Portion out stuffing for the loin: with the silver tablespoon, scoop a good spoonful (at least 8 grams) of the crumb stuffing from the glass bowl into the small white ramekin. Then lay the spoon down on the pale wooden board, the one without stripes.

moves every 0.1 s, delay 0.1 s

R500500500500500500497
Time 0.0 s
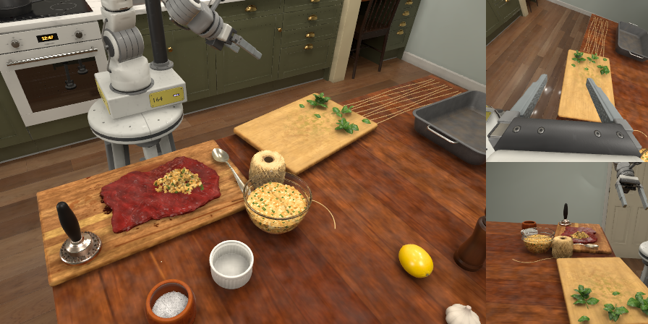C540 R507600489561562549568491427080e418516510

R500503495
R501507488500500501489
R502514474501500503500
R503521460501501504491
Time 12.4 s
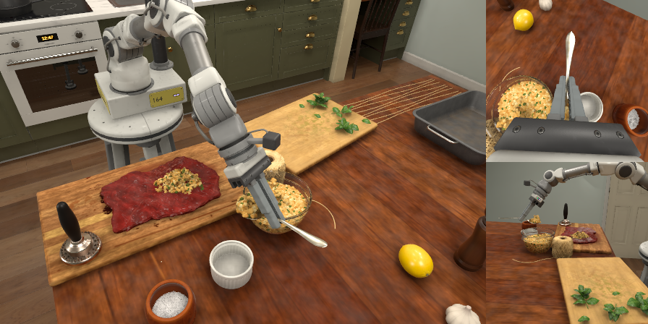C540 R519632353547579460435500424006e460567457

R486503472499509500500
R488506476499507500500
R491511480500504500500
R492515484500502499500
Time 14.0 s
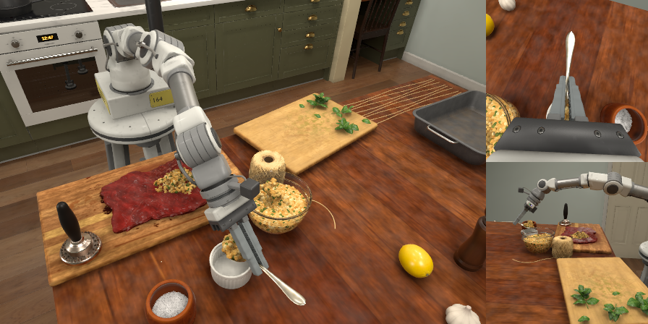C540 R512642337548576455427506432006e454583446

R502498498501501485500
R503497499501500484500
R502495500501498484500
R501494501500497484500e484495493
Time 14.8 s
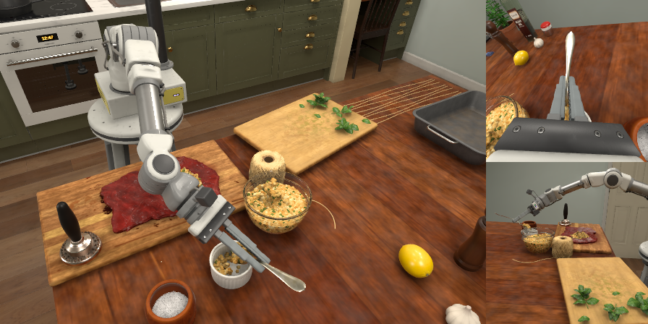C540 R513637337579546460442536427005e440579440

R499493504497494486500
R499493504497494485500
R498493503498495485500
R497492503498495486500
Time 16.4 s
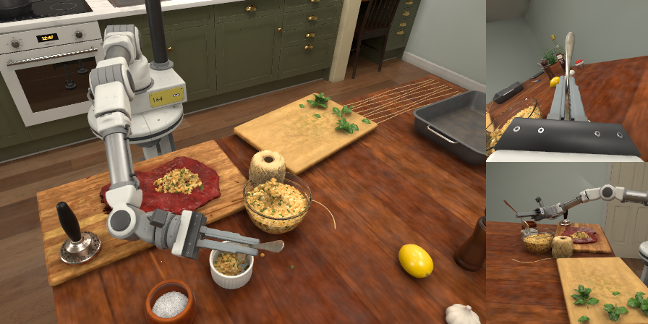C540 R510630341597496475480549415005e427598432

R502496498502503509500
R503492498503506517500
R503492497503509524500
R502490496504510528500
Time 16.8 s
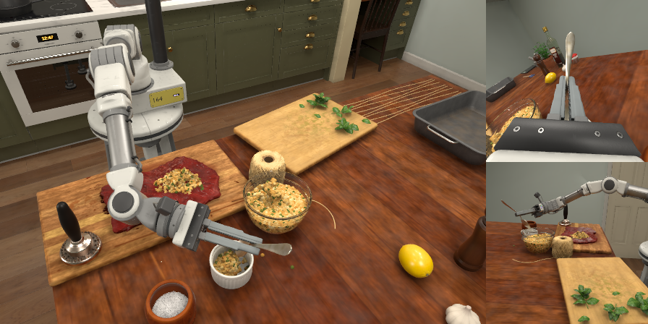C540 R511627340593519468463546419005e430582436

R500492496505511529500
R499492498504511528500
R500492504503509526500
R503495519502504521500
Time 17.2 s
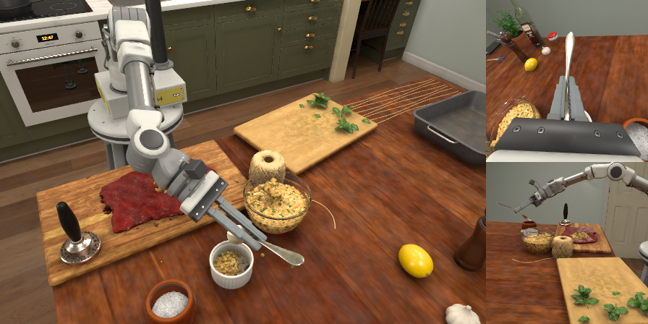C540 R511624340572556458436529429006e443567446

R507500536502500516500
R510503551501496512500e520465536
R513504560501493510500
R513505563501492509500
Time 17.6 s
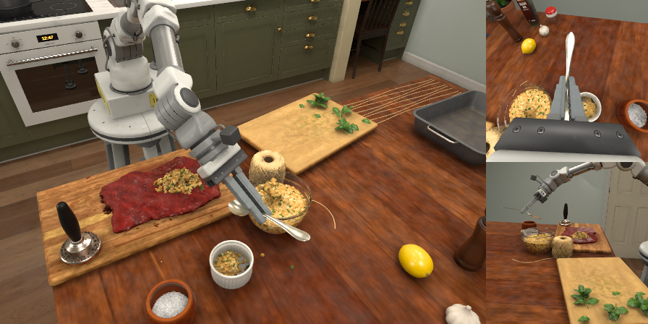C540 R515624360561569461434517427006e451552461

R513506562501492509500
R514507563502491509500
R514506564502491509500
R514505563502491509500
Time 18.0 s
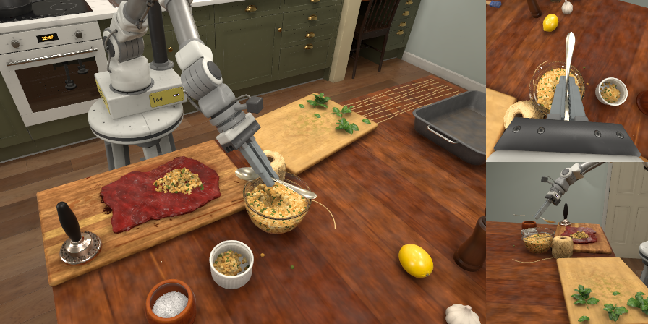C540 R520626386556577469442510420006e453541476

R514505563501492509500
R513506562501492508500
R513505562501492508500
R513505562501492509500
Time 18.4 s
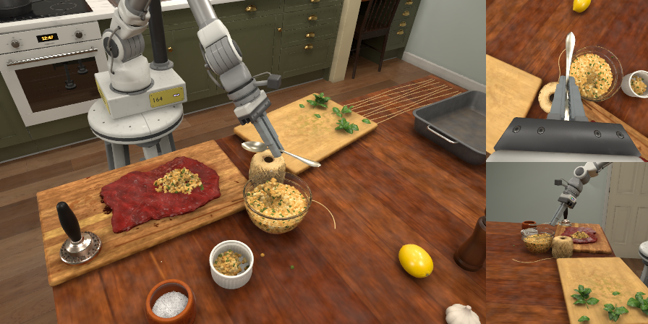C540 R526628413550583476450505413006e454534491

R513505562501492509500
R512507559501493508500
R511509557501494506500
R511515552501496504500
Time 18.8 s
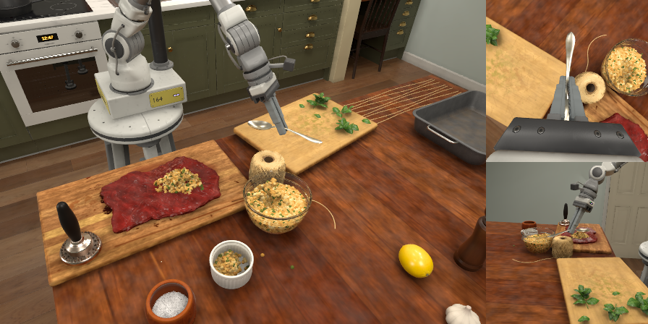C540 R531632439542589482460500409005e456531505

R510519545501498502500
R510523542
R510524541
R508524536
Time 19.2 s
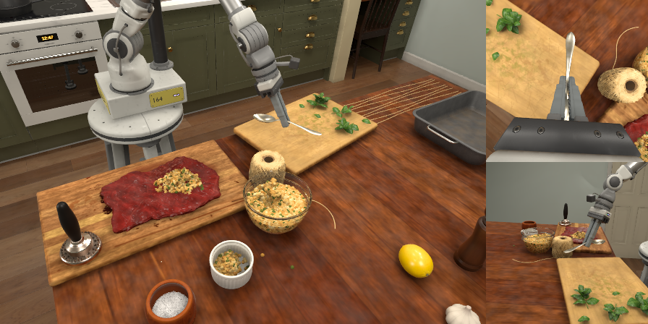C540 R536641457541590483461500408005e459531512

R506524529
R504524519
R502523508
R500519502
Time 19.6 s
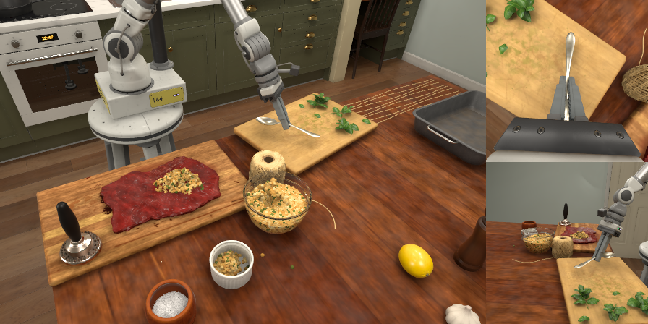C540 R537651466540590483461500408005e463534513

R500514500
R500509500
R500505500
hold
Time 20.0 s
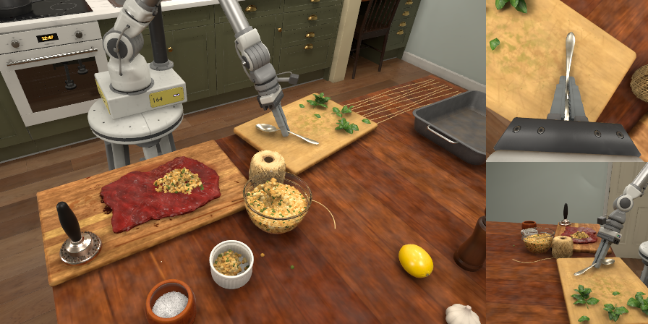C540 R538656466541590483461500408005e465536511

R500500500
hold
hold
R500500500500499500523
hold
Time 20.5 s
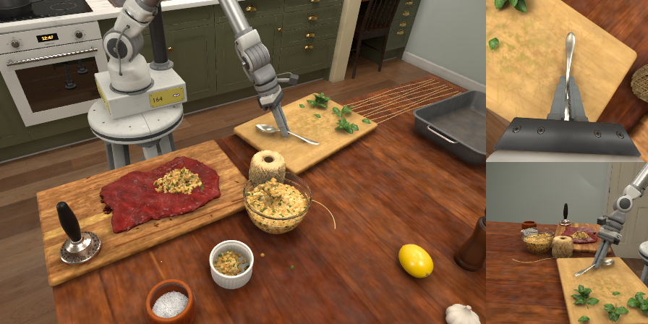C540 R538656466541590483462500408015e464536510

hold
hold
R500499500
R499495500
R499489501500500500509
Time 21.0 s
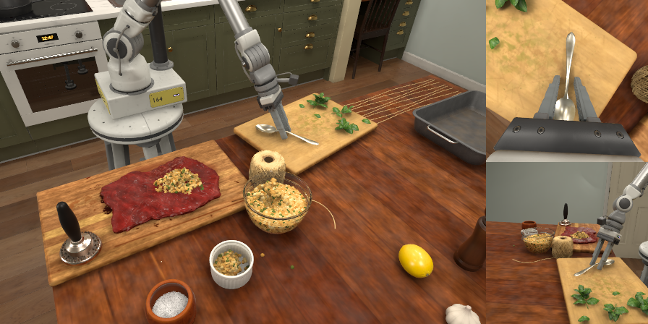C540 R538655466541590484462500408028e464535510

R497480502
R495470502500501500517
R492460503
R489455504500500501520
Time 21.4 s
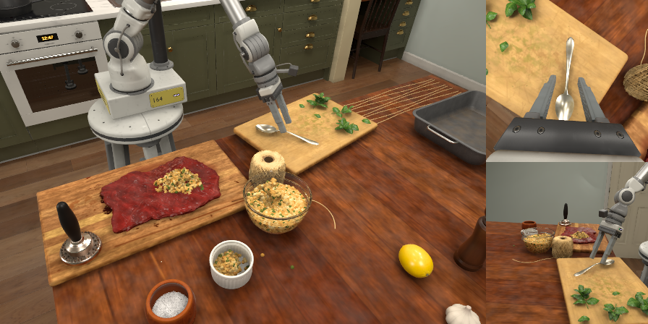C540 R536645467541590483461500408054e457530517

R487452505
R487452505500500500511
R490463504
R494476502
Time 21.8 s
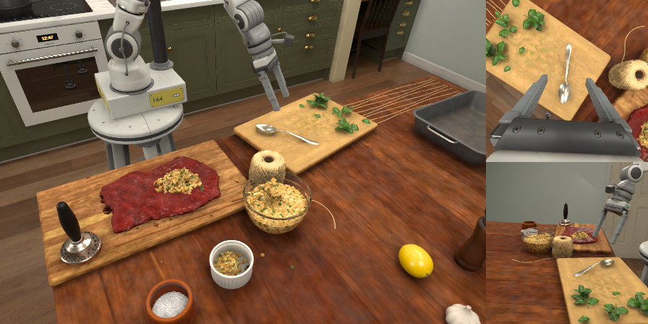C540 R530625469541590483462501408079e444523522

R498489501
R499497500
hold
R500500500
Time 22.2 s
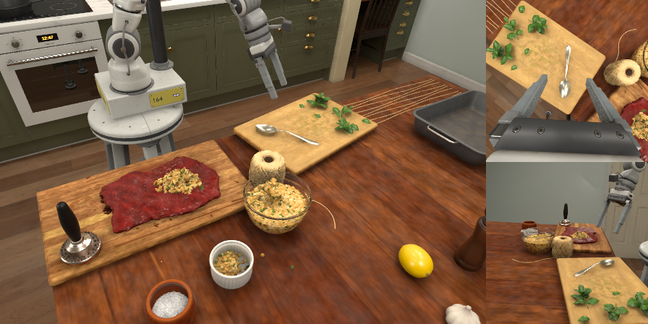C540 R529620470541590483462500408079e442522523

hold
hold
hold
hold
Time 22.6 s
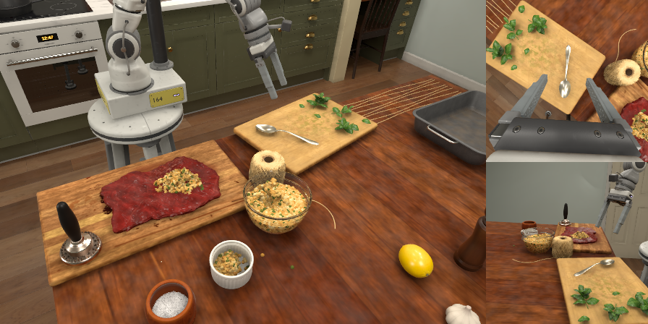C540 R529620470541590484462500408079e442522523

hold
hold
hold
hold
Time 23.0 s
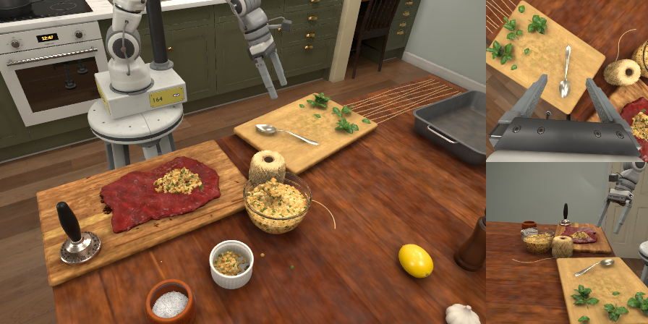C540 R529620470541590484462500408079e442522523

done
